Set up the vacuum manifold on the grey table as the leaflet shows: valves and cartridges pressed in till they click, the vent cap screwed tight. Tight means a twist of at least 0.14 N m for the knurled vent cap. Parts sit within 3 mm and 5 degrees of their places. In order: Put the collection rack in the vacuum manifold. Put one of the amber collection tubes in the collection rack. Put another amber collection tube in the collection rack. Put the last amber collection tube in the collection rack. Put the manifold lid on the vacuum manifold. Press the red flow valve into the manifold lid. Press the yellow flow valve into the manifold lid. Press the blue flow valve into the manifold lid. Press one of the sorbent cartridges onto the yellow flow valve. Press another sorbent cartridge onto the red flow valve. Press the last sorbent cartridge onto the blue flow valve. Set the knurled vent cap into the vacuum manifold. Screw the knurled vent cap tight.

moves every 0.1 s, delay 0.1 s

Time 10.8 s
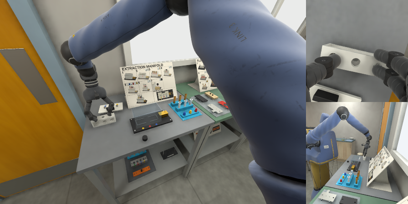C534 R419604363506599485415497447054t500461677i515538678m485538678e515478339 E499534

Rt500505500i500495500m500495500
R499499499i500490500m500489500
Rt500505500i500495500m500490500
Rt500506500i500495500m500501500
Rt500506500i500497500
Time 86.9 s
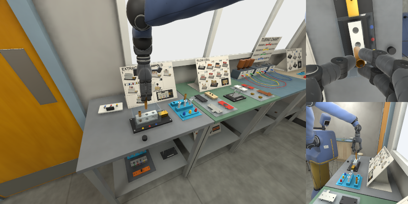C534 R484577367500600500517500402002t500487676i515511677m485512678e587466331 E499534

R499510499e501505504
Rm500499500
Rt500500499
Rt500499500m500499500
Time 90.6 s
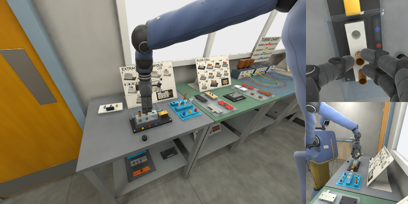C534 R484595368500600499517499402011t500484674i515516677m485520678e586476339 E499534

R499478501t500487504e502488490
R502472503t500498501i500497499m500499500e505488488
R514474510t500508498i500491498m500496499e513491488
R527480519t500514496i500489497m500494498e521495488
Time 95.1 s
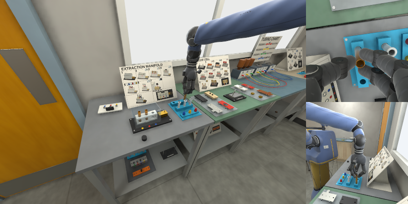C534 R555593418500600501518501402002t500488675i515512677m485513677e618483328 E499534

R476468481t500503499e490484493
R466472473i500499500e490486494
R460476469e489488496
R457480468t500502500e489489498
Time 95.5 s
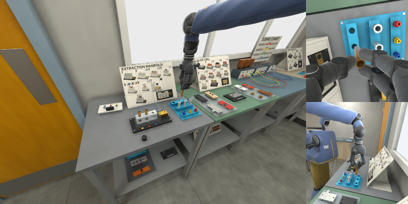C534 R545580410500600501518501402002t500488676i515512677m485513678e614475324 E499534

R456483467m500497499e488490499
R456484466499501500500t500501500i500499500m500498499e487491499
R456486465i500501500e486492500
R456487465t500500499m500499500e485492502
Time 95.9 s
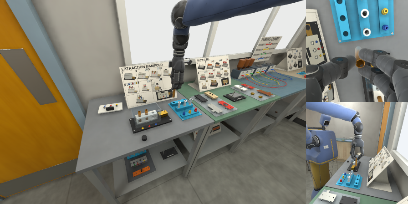C534 R526573396501600501517501402002t500487676i515512678m485513678e609469322 E499534

R455489465e484493503
R455492466t500499500e483494504
R455494466t500501500m500498499e481496505
R457498467t500503500i500498500m500497499e481498507
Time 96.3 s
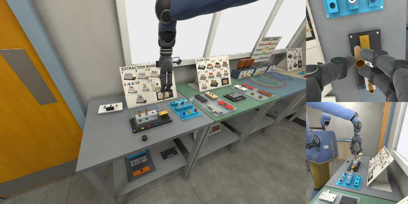C534 R508570382501600501517501402004t500486676i515513677m485513678e602465323 E499534

R462505471t500504499e484502509
R473514479t500503499e489507512
R487523490e497513515
R496526497t500501500m500498500e502515515
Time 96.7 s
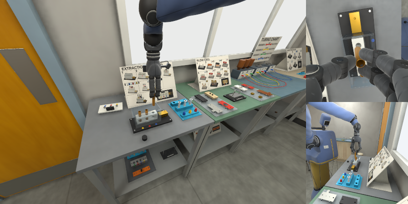C534 R494574371501600501517501402002t500488676i515512678m485513678e594464326 E499534

R499523499i500499500m500499500e503514512
R499515498
R498506498t500501500i500501500
hold
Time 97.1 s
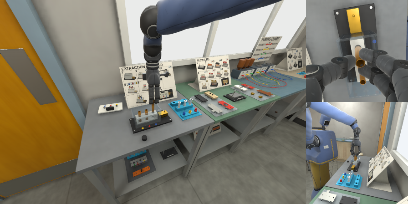C534 R494583371500600500517500402003t500487677i515512678m485513678e594469330 E499534

R499499499
hold
R499500500t500500499
R499502500
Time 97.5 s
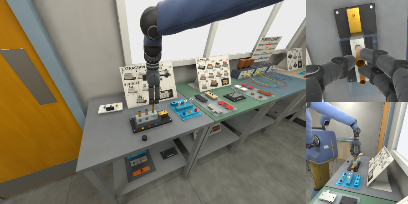C534 R494583371500600500517500402003t500487677i515513678m485513678e594469331 E499534

R499504500
R499505499
R499505499
R499504499
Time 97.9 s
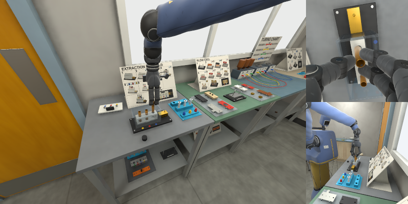C534 R494585371500600500517500402004t500486676i515513678m485513678e594470332 E499534

R499503499
hold
hold
hold
R499504499
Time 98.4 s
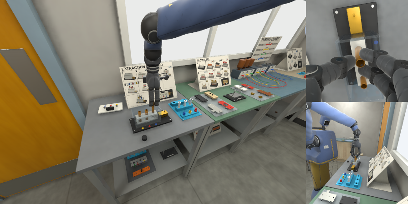C534 R494586371500600500517500402004t500486676i515513678m485513678e594471332 E499534

R499511500
R499516500
R499518500
R499515500e500508506
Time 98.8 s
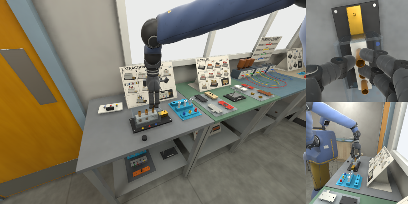C534 R494592372500600500517500402004t500486676i515513678m485513678e594474335 E499534

R499509499
Ri500499500
hold
hold
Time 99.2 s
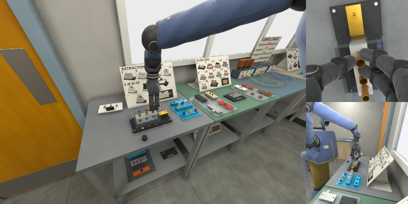C534 R494595372500600500517500402003t500487676i515513678m485513678e593475336 E499534

Ri500501500m500500499
Rt500496501i500503500m500503500
Rt500493501i500506500m500506500
Rt500492501i500507500m500506500
Rt500490501i500508501m500505500
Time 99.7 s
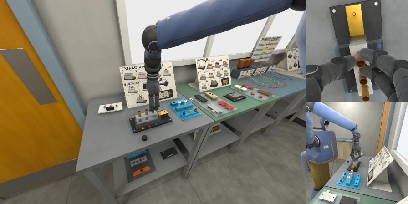C534 R494595372500600500517500402005t500487675i515512677m485516678e593475336 E499534

Rt500489502i500510502
Rt500488503i500511502m500501500
Rt500487504i500512503
R499496500t500486504i500513503
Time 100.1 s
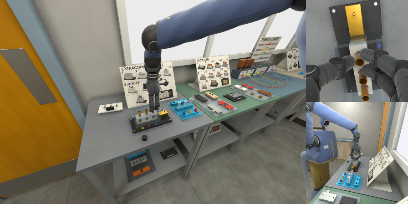C534 R494595372500600500517500402008t500485674i515513676m485520678e593475336 E499534

R499489500t500485504i500514503
R498483500t500485504i500511503
R498479500i500503501
R499483500i500495499
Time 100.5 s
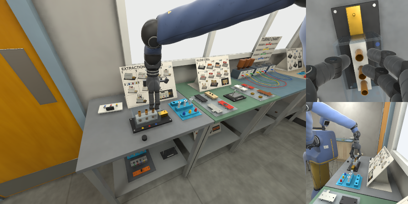C534 R494590372500600500517500402026t500475677i515527679m485520678e594474335 E499534

R499491499t500499500i500493498
Rt500507499i500494499
Rt500509498
Ri500498500
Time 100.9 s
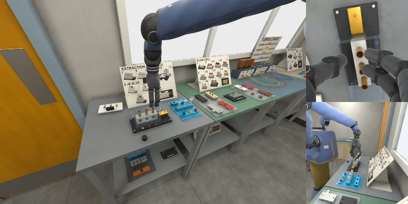C534 R494587372500600500517500402024t500473678i515521678m485520678e594472333 E499534

R498497499500502500500t500497499i500506500m500507500
R496493500500507500500
R491490502500514500500e493498502
R482489504500522500500e486498505
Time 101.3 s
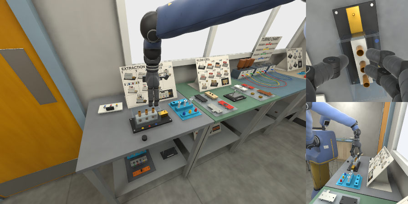C534 R493585372500600500510500401029t500473677i515525678m485525678e594472333 E499534

R476491505500527500500
R473494506500529499500
R472496506500530499500e475504511
R472498506500530500500e472494502
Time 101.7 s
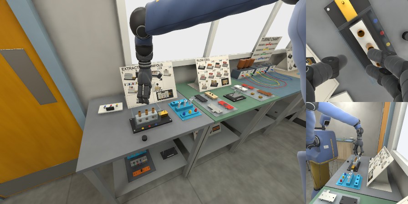C534 R483582375500600500470500405032t500472677i515526678m485527678e586472336 E499534

R472498506501530500500e473494502
R472498506501530500500e475503508
R472500506500530500500e478510513
R473501507500529500500e477509511
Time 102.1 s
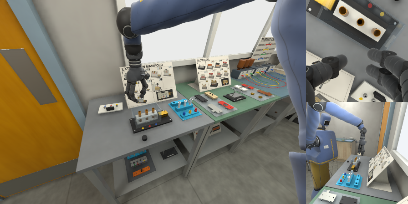C534 R472582378500600500432500427032t500472677i515526678m485527678e574470338 E499534

R472501506501529500500e473499503
R471501505501530500500e472500503
R472501505500530500500e475507508
R473503507500530501500e478513512
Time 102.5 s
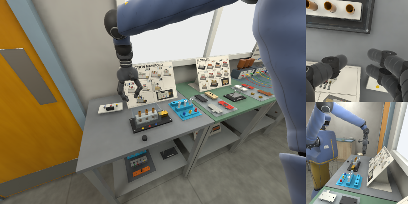C534 R460583381501600500407501464032t500472677i515526678m485527678e562471340 E499534

R474503507501529500500e475507506
R473503506501530500500e472502501
R472503505501530500500e473506504
R472503506501530500500e476514509
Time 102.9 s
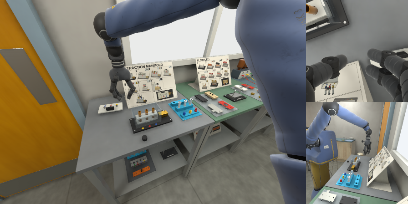C534 R449585384501600500400501508032t500472677i515526678m485527678e551473342 E499534

R473504507500530500500e474510505
R473506507500530501500e472505501
R473505506501529500500e474509503
R474506505501529500500e476517509
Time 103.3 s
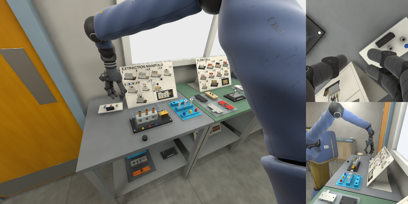C534 R437587387500600500414501551032t500472677i515526678m485527678e539476344 E499534

R474507505501530500500e475513505
R475508506500530500500e473508500
R475510505500529500500e475513503
R476512505501529501500e479520508
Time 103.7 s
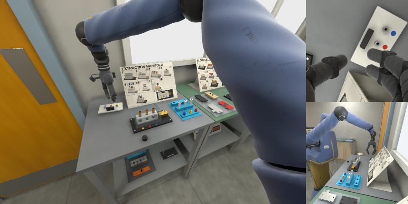C534 R427591390501600499444501583032t500472677i515526678m485527678e528481345 E499534

R482512504501524500500e485521509
R490511501501517500500
R496506500501510500500
hold
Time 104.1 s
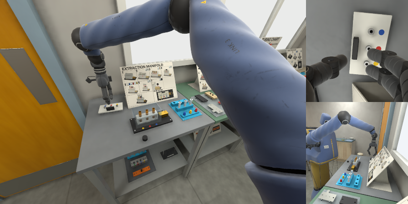C534 R421596392500600500473500596032t500472677i515526678m485527678e521488348 E499534

hold
hold
hold
R499505498
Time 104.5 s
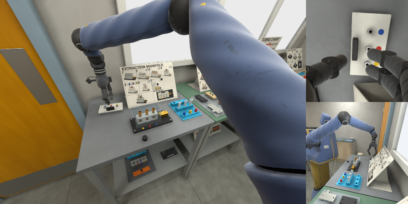C534 R420596392500600500475500597032t500472677i515526678m485527678e521489349 E499534

R499511498
R499517497
R499521497
R499521497e499514507
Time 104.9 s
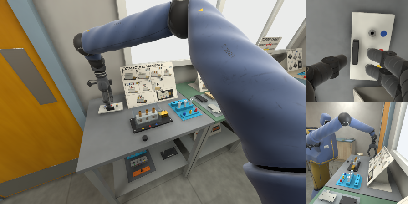C534 R420602391500600500474500597032t500472677i515526678m485527678e521492350 E499534

R499518499e499511505
R500515499e499510505
R500512499e500510505
R500506499e500507503
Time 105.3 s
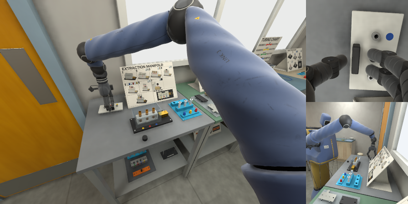C534 R420610391500600500474500597032t500472677i515526678m485527678e521496352 E499534

Re500503501
R500499499500499500500
hold
R500499499500500500500
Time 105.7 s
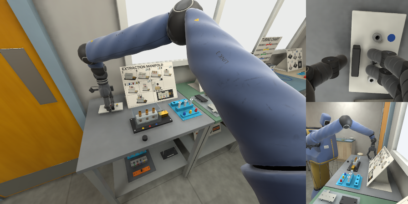C534 R420611391500600500473500596032t500472677i515526678m485527678e521497353 E499534

Rt500504500i500496500m500496500
Rt500505500i500495500m500495500
Rt500505500i500495500
Rt500505500i500495500m500495500
Rt500505500i500495500m500495500
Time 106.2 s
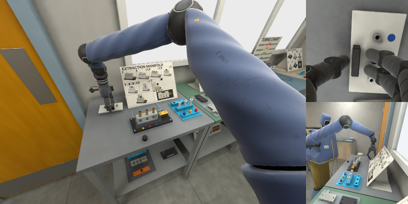C534 R420611391500600500474500596023t500476677i515522678m485523678e521497353 E499534

Rt500505500i500495500m500495500
Rt500505500i500495500m500495500
R499499499t500500499i500495500m500495500
Rt500499500i500495500m500495500
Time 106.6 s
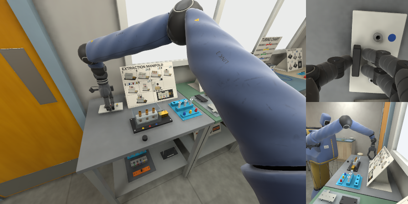C534 R420611391500600500474500596013t500482677i515517678m485517678e521497353 E499534

Ri500499500m500495500
Rt500507498i500496498m500497498
Rt500518493i500489495m500490495
Rt500528486i500481491m500483491
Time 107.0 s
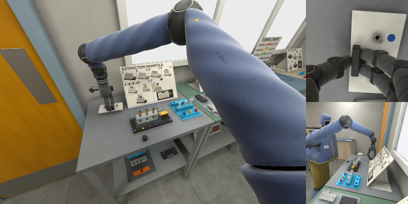C534 R420611391500600500474500596009t500482677i515514678m485514678e521497353 E499534

Rt500528486i500480491m500480491
Ri500479490
hold
R500498499m500480491
R500495499
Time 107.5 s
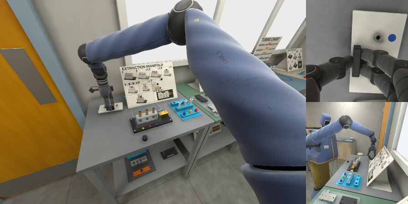C534 R420611391500600500474500596006t500484676i515513678m485513677e521497353 E499534

R500490499
R500485499500498500500
R500482498500495500500
R501479498500487501500
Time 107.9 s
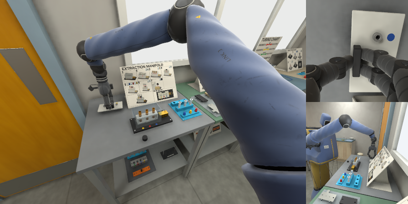C534 R420607391500600500472500596006t500484676i515513678m485514678e521495352 E499534

R503478498501479501500e502481490
R506477498501476501500e503478488
R508478496500475500500
R509479496500475501500
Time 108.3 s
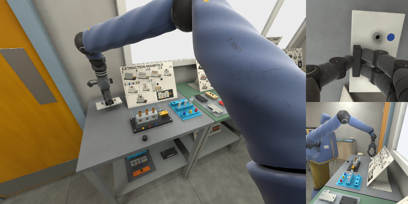C534 R422598390499600500444499583006t500484676i515513678m485514678e523487348 E499534

R511480496501476501500
R514482495501475501500
R515482495500475500500e512481489
R515484494500476500500e511481489
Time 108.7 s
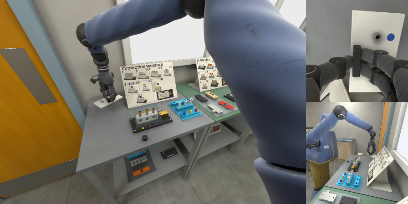C534 R427591389498600501418498557006t500485676i515513678m485514678e528479344 E499534

R515484494500476501500e513482490
R517486494500475501500e516484490
R517487495500475501500e515485490
R518488494500475501500
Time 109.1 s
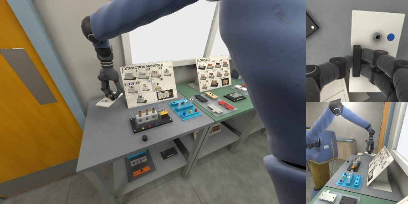C534 R434585387497600500403497523006t500485676i515513678m485514678e534470338 E499534

R518488494500475501500
R518489493501476500500
R518490493500476500500
R518490493500475500500e513486488
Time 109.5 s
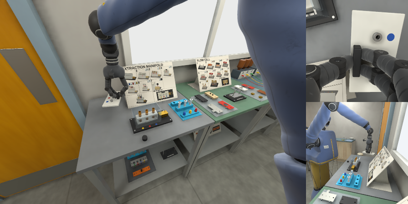C534 R442581385497600500401497486006t500485676i515513678m485514678e541464334 E499534

R518491494500475501500e513486487
R519491494500476501500
R519492493499476500500
R519493494499475500500
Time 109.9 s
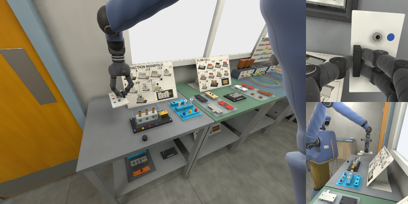C534 R451578382496600498413496451006t500485675i515513678m485514678e548457328 E499534

R518494494499475500500
R519494493499475500500e508488487
R519495493499475500500e507488486
R520495493499476500500e507489487
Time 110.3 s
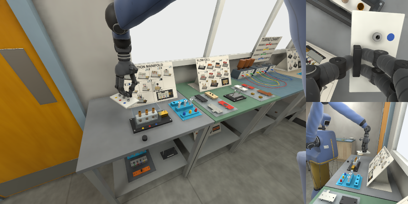C534 R459576380497600496437495422006t500485675i515513678m485514678e552452322 E499534

R520496493499476500500e507490488
R519497494500475501500e509493491
R519498493499475500500e514500498
R519500493499476500500e515503502
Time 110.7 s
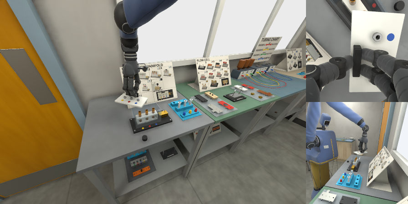C534 R468575378498600494470494405006t500485675i515513678m485514678e556447317 E499534

R519501494499476500500e517504504
R519503494499475500500e513502501
R518505493499475500500e511503503
R515509493500476500500t500525487m500479490e511506507
